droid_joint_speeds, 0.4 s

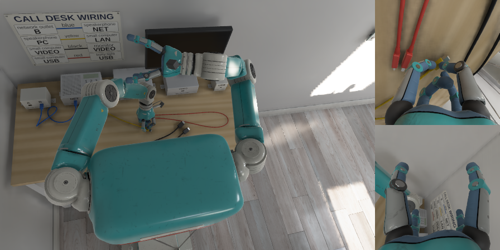R joints 84 31 -20 128 66 -64 134, 305 51 630, 27 96 -7, 96 -27 -4, 126, tips 0 -73 123, 72 0 123, 0 72 123, -72 0 123. L joints 97 0 -130 60 -31 58 -66, 387 5 23, -35 5 -94, -38 -92 9, 0, tips 0 13 122, 13 0 123, 0 17 79, -18 0 123. Torso joints 482. Base. Camera -165 91 1196, 40 -22 -89, -21 -97 15

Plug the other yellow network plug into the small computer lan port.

[0.00, 0.00, 0.00, 0.00, 0.00, 0.00, 0.00, 0.00, 0.000, 0.000, 0.000, 0.000, 0.000, 0.000, 0.000, 0.000, 0.000, 0.000, 0.000, 0.000, 0.00, 0.00, 0.00, 0.00, 0.00, 0.00, 0.00, 1.00, 0.000, -0.016, 0.001, 0.006, 0.000, 0.000, 0.000, 0.000, 0.000, 0.000, 0.000, 0.000, 0.000, 0.000, 0.000, 0.000]
